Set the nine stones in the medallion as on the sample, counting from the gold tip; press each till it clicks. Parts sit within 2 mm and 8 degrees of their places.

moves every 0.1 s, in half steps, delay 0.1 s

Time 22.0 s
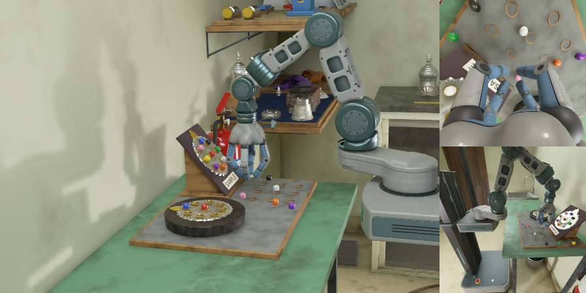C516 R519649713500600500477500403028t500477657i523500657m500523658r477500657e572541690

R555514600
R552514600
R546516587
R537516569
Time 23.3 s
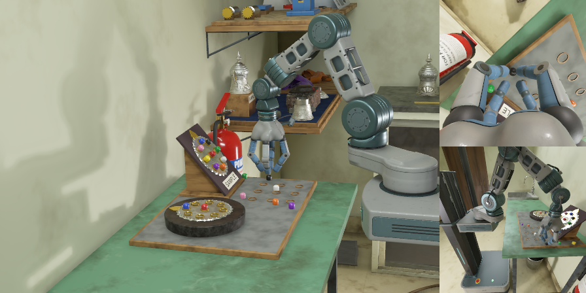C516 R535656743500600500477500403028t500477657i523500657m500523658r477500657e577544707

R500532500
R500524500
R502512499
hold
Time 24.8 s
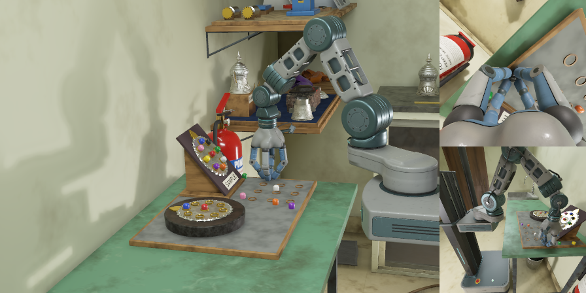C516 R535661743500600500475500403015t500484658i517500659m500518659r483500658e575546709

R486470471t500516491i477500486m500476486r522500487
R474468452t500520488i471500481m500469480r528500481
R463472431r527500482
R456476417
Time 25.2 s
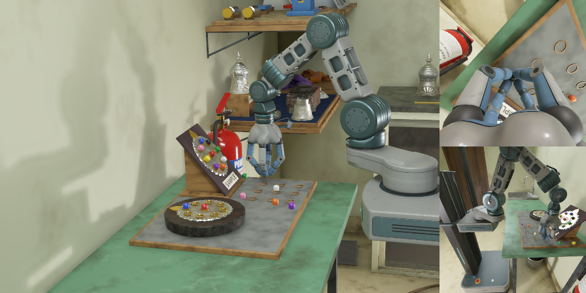C516 R530654733500600500475500403012t500485657i515500657m500516658r485500657e576543702

R452482407
R450484408500498500500
R449488409
R445488411
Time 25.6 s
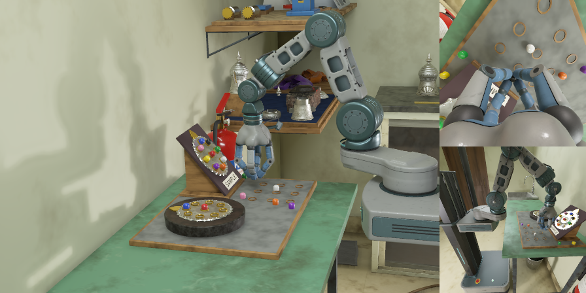C516 R521651716500600501476501403012t500485657i515500657m500516658r485500657e573541694

R439488413
R436486415497498499500
R434488419
R431488423
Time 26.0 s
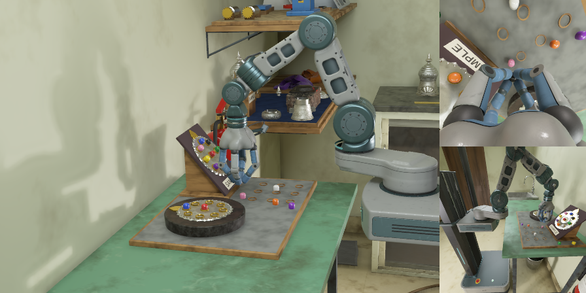C516 R506648696500600500476500403012t500485657i515500657m500516658r485500657e564542683

R426488426
R423488428
R422490431501498502500
R423492433
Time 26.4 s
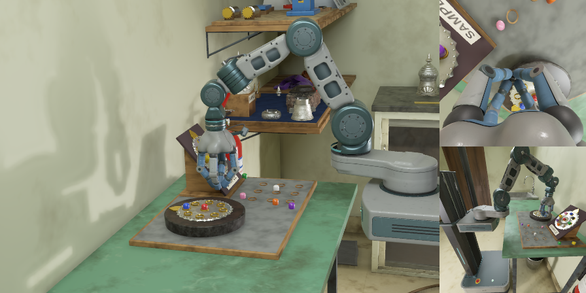C516 R490646681500600500477500403012t500485657i515500657m500516658r485500657e553546675

R433496441
R445500452
R463506469
R479508482
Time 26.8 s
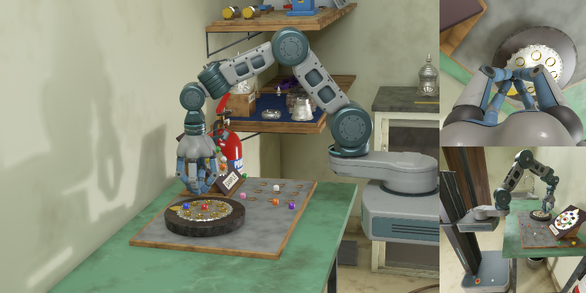C516 R479645671500600500477500403012t500485657i515500657m500516658r485500657e546549670

R490506492
hold
R500500500
hold
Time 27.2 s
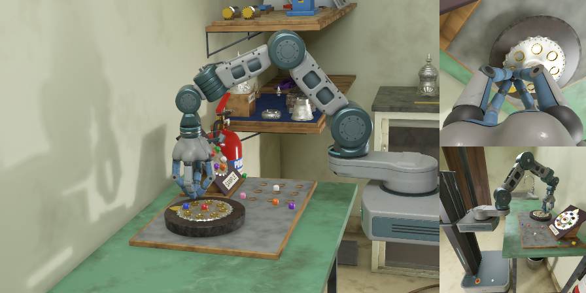C516 R477646669500600500477500403012t500485657i515500657m500516658r485500657e543551668

hold
R501510502
R501520502
R501522502
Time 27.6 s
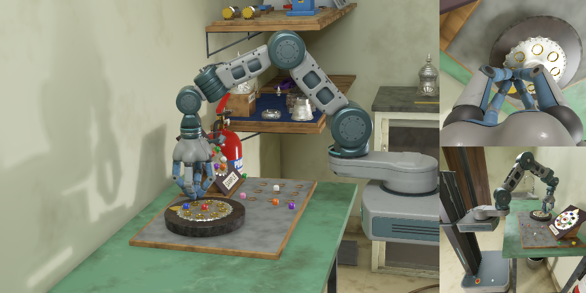C516 R478648669500600500477500403012t500485657i515500657m500516658r485500657e543551669

R500518500
R500516500
R500516500
R500516500
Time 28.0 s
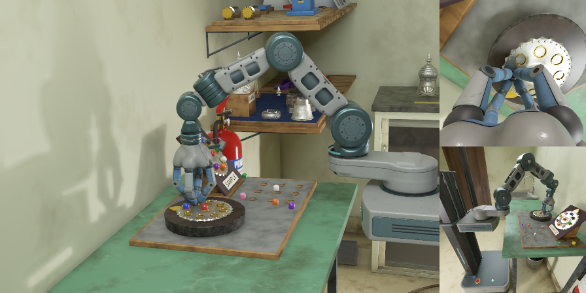C516 R478652669500600500477500403011t500485657i515500657m500516658r485500656e541552669

R500518500
R500518500
hold
hold
R499504503t500510495i485500492m500484492r514500493
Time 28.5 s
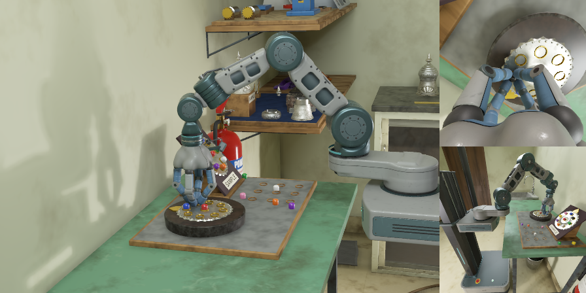C516 R478652669499600500477500403011t500485657i515500657m500516657r485500656e541553668

R500490504t500499500i499500500m500499500r500500501
R504478507t500498500i502500500m500502500r498500500
R513466513500498500500t500496499i504500499m500504499r496500499
R531462530500496500500t500489500i511500499m500510498r490500499
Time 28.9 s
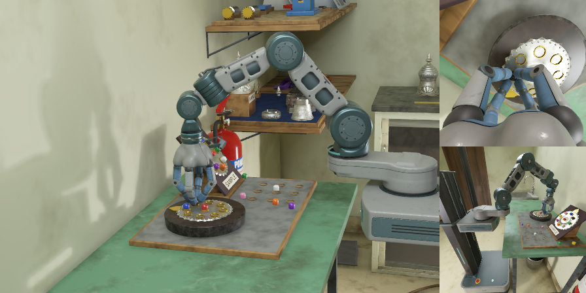C516 R478649670500600500478500403015t500484657i516500657m500518658r483500657e542552669

R549468547500494500500t500485501i515500501m500515500r486500501
R567474564500494500500i512500501m500512500
R580480572503492501500r493500501
R584486579503492501500i503500500m500502500
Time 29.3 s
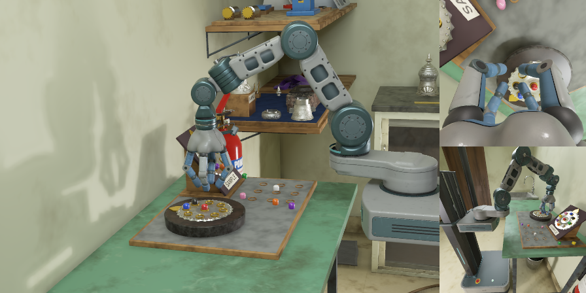C516 R489643681499600500482500402043t500469657i530500658m500531657r470500657e552546674

R581490581502490499500
R575490587500490500500r499500500
R568492594500492500500
R558492601502492499500
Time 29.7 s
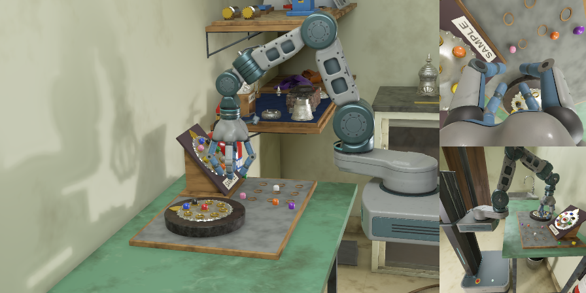C516 R508641701498600501489501401045t500468658i532500658m500532657r468500658e570540684

R547492606502492499500
R536490608503490501500
R528492613503490501500
R519496614503492501500
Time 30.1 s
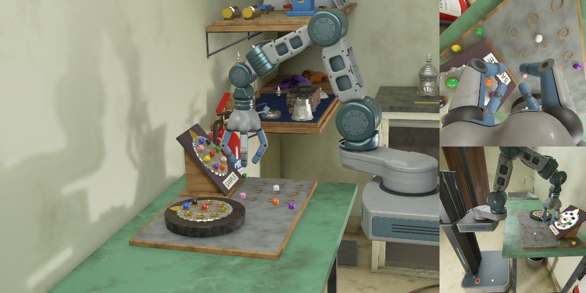C516 R516639724497600502496502400045t500468658i532500658m500532657r468500658e575541693

R514504615501492502500
R513524608501492502500
R511544598503492501500
R505560571
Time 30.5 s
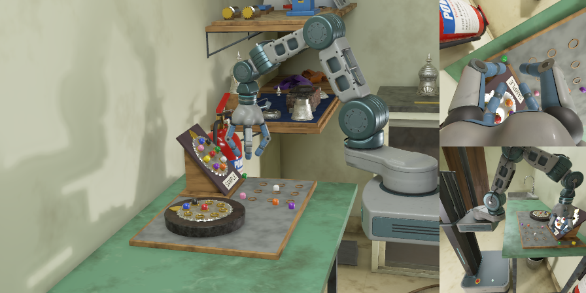C516 R519643746497600502502503400045t500468658i532500658m500532657r468500658e572546706

R502562539503498501500
R501550516
R500536504501500502500
R500518500
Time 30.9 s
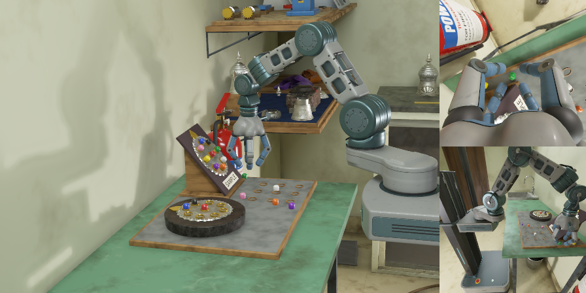C516 R519653752497600503503503400045t500468658i532500658m500532657r468500658e569550711

hold
hold
hold
hold
R498516501
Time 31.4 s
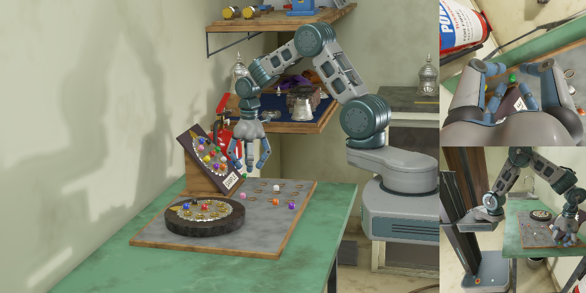C516 R519655752496600503503503400045t500468658i532500658m500532657r468500658e568550712

R497530502
R497532502
R498524501
R500512500
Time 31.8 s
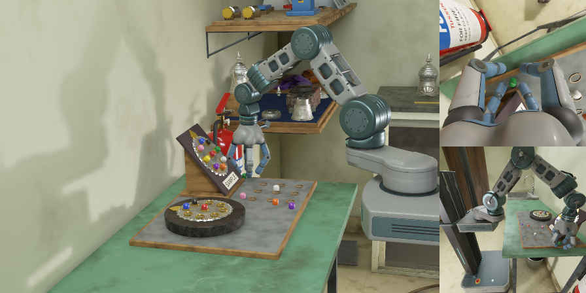C516 R518660752496600503503503400045t500468658i532500658m500532657r468500658e566552713

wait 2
R500500500
hold
Rt500512500i488500500m500488500r512500500
R500500500500498500500
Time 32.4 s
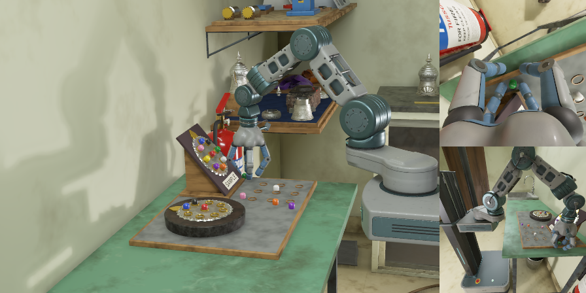C516 R518661752496600503503503400045t500468658i532500658m500532657r468500658e566553714

R500500500500496500500t500502499i496500499m500497499r504500499
Rt500504498i493500497m500493497r508500497
Rt500506497i490500495m500489495r512500494
Rt500508497i489500495m500488495r513500494
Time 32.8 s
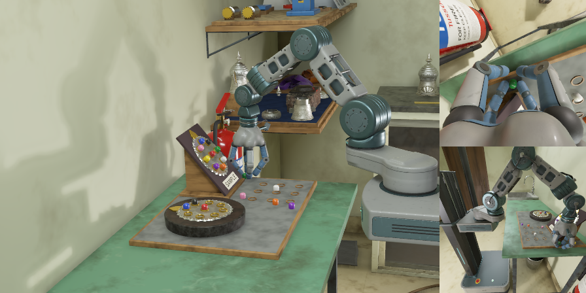C516 R518661752496600503505503400029t500476657i523500657m500525657r476500657e566553714

Ri493500497r511500495
hold
R500496500
R500494500
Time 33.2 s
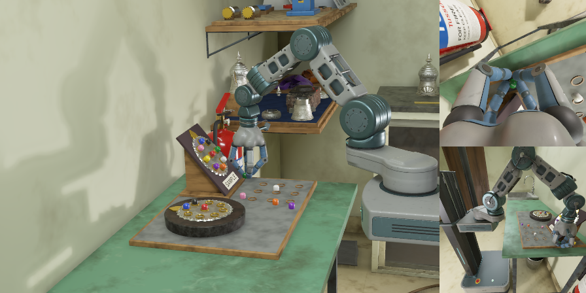C516 R518661752496600503505503400020t500484654i512500652m500523657r478500657e566553714

R500488500
R502484499
R503478498
R502474496
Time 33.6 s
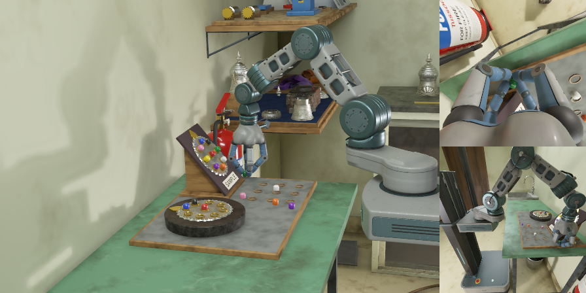C516 R519658752496600503505503400020t500484654i512500652m500523657r478500657e567552713

R504468495
R505462492500502500500
R516462478500506500500
R532470453499510498500
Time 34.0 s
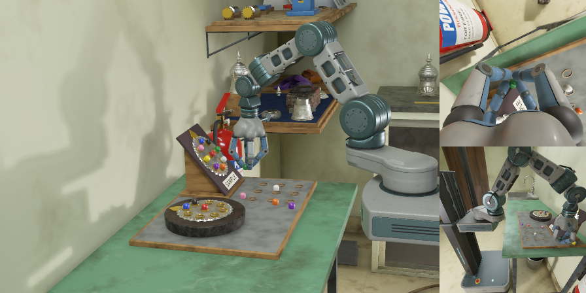C516 R519652751496600503504504400020t500484654i512500652m500523657r478500657e570549711

R543486427498514497500
R549506409496516498500
R540518400496518498500e534478457
R526522393496518498500
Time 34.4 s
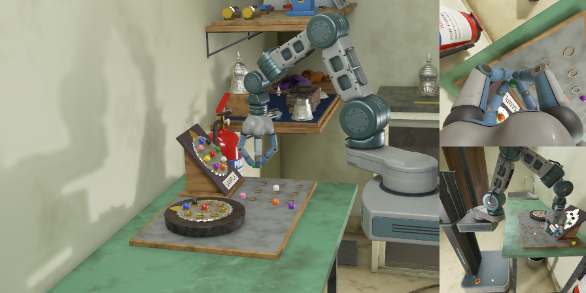C516 R529650735497600503493502400020t500484654i512500652m500523657r478500657e579541699

R510524394496518498500
R494526399496516498500
R489528417498512497500
R493534441498510497500
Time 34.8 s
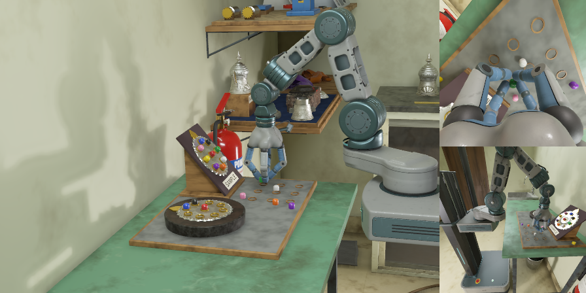C516 R530654716499600501482501402020t500484654i512500652m500523657r478500657e579540693

R496532464
R497522485
R500510496
R500504500
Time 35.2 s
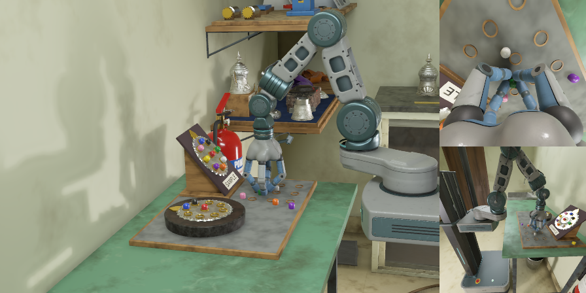C516 R529661707500600500478500403020t500484654i512500652m500523657r478500657e573541690

hold
hold
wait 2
Rt500498501i502500501m500491496r509500496
Rt500492502i509500503m500499498r501500498
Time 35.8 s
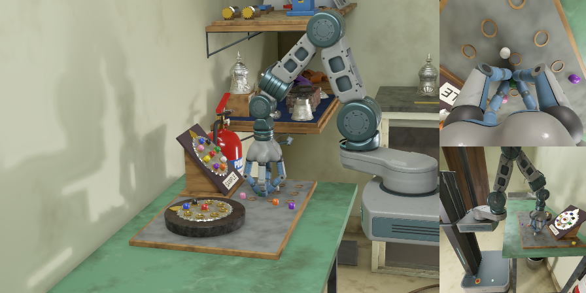C516 R529661707500600500478500402020t500484654i512500652m500523657r478500657e573541690

Rt500486503i518500504m500507500r492500500
Rt500485503i519500504m500510501r489500501
Rm500510502r489500502
Rm500506501r494500501
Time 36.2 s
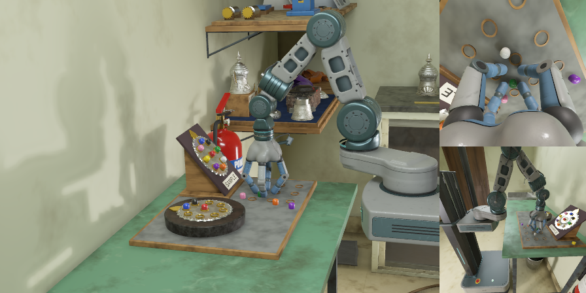C516 R529661707500600500478500402044t500468657i530500657m500531657r469500657e573541690

Rm500502500r498500500
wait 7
R496500498
R492500495
R487500491
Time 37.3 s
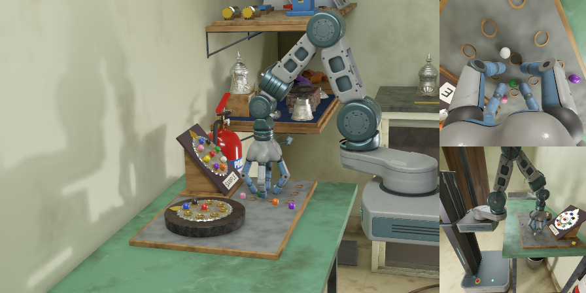C516 R529661707500600500478500402047t500467658i533500657m500533657r467500657e573541690

R482502488
R482502488
hold
hold
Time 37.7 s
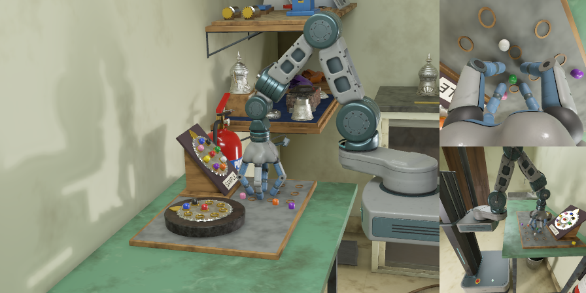C516 R526661705501600500478500403048t500466658i533500657m500533657r467500657e570541689

hold
R497500502498504501500t500506499i496500500m500496500r505500500
R496500500498506501500
R498500501t500505500i496500500m500496500
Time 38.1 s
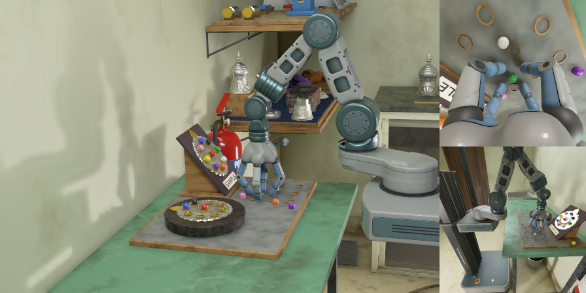C516 R525661704500600500475500403041t500471657i530500657m500531657r470500657e570542689

Rt500504500i496500500m500496500r505500500
Rt500504500i496500500m500496500r505500500
Rt500505500i496500500m500496500
Rt500504500i496500500m500496500r505500500
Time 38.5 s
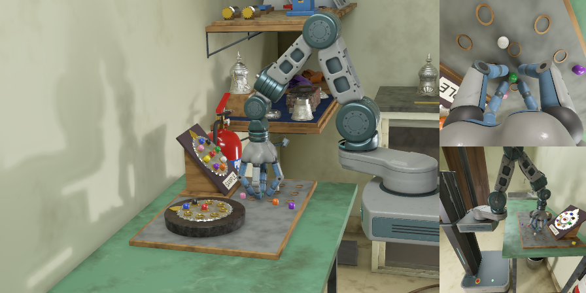C516 R525661704500600500475500403032t500476657i526500657m500526657r475500657e570542689

Rt500504500i496500500m500496500r505500500
Rt500505500i496500500m500496500r505500500
Ri496500500m500496500r505500500
Rt500504500i496500500m500496500r505500500
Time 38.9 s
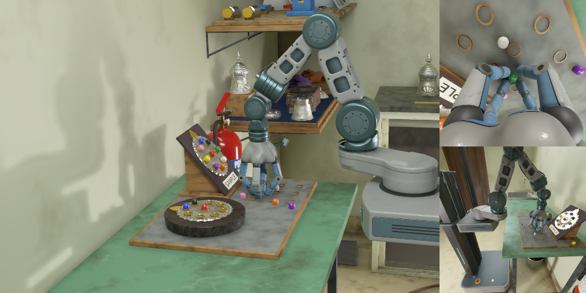C516 R525661704500600500475500403022t500481657i522500657m500522657r480500657e570542689

Rt500505500i496500500m500496500r505500500
Ri496500500m500496500r505500500
R500498500t500505500i496500500m500495500r505500500
R496488498t500503498i496500498m500495498r505500498
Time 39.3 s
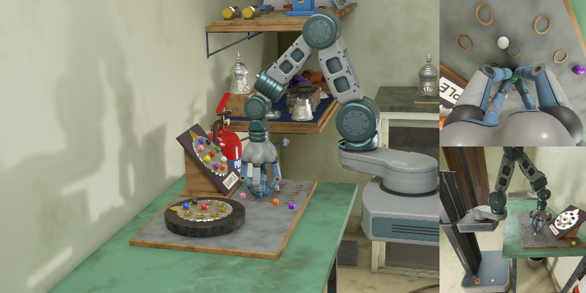C516 R525661704500600500475500403015t500485658i519500658m500519658r484500658e570542689

R489478490t500510494i485500492m500484492r516500491
R476468477t500517489i475500484m500474484r526500483
R460464464t500519488i472500482m500471481r528500480
R440464448500498500500t500517490r527500482
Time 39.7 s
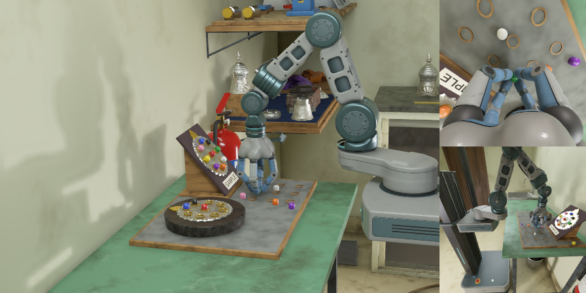C516 R521655700500600500475500403012t500487656i517500657m500517657r487500657e571540686

R428468437
R421472429m500472482
R418474429500498500500
R420478431
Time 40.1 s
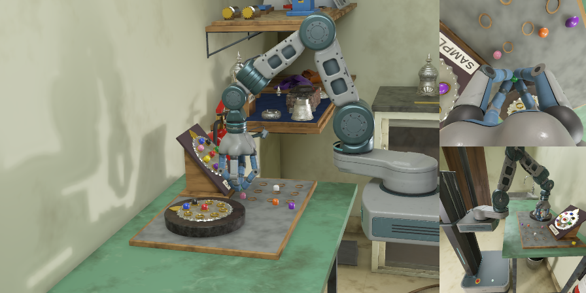C516 R507649688500600500476500403011t500487656i517500657m500517657r487500657e566541681

R422480431500498500500
R432486439
R444494450
R462502467
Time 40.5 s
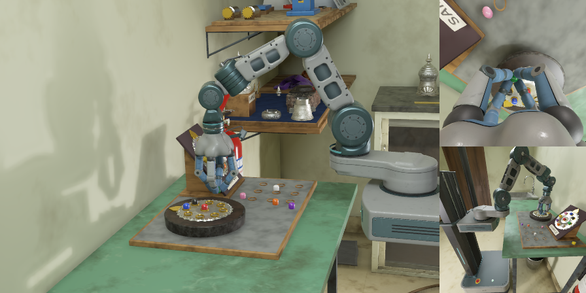C516 R492646674501600500477500403011t500487656i517500657m500517657r487500657e555544673

R478506481
R489504490
R496502498
hold
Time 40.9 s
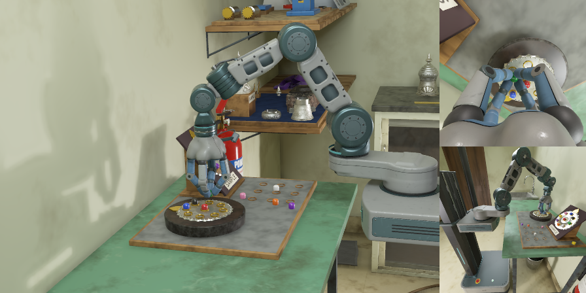C516 R487647670500600500477500403011t500487656i517500657m500517657r487500657e550547670

hold
hold
R499510503
R498518504
R499522503
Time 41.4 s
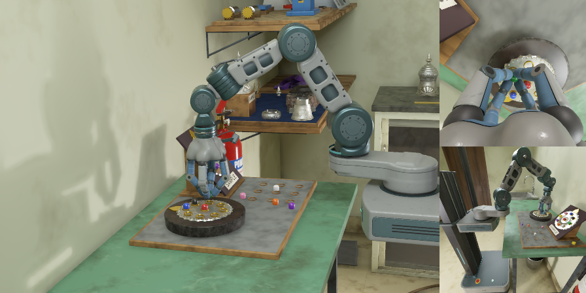C516 R487649671500600500477500403011t500487656i517500657m500517657r487500657e549547670

R500518500
R500516500
R500516500t500516491m501471481
R500516500
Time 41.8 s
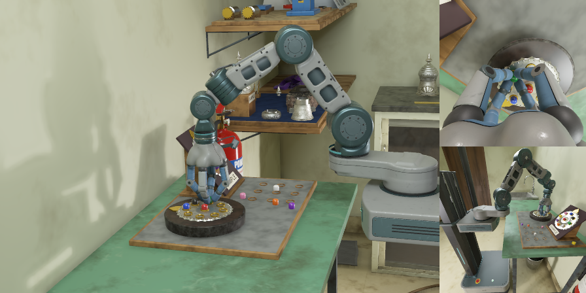C516 R487652671500600500477500403011t500487656i517500657m500517657r487500657e548548670

R500518500
R500518500
Rt500517490m500473483r527500482
hold
hold
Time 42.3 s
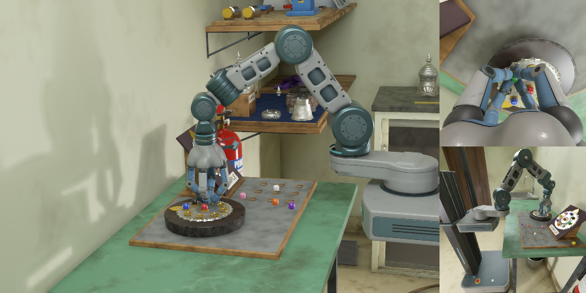C516 R487652671500600500477500403011t500487656i517500656m500517657r487500657e547548671

R500504500t500509495i486500492m500485492r514500492
R500490500t500499500i501500500m500499500r499500500
R504478502t500498500i502500500m500502500r498500500
R510468508501498502500t500496500i504500500m500504500r496500500
R526466521t500493500i506500500m500506499r492500500
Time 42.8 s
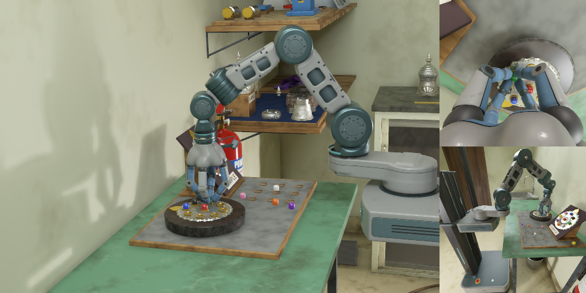C516 R487650671500600500477500403014t500485656i518500657m500518657r485500657e550547671

R540470536500498500500t500493500i504500500m500504500
R557480551499496498500t500495501i502500501
R571492562499494498500t500497501
R574502567500494500500
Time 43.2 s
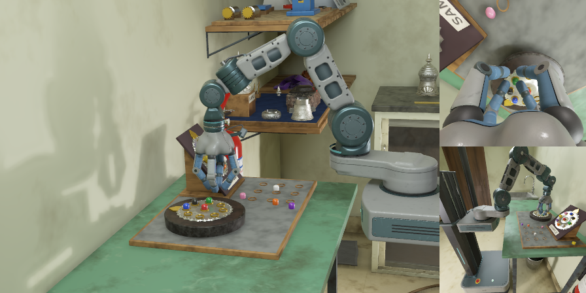C516 R495645678500600500479500402026t500478656i523500657m500523657r478500657e558543674

R576508566500494500500r499500500
R576512566502494499500
R574516567501494497500
R574518567499496498500i501500500m500501500
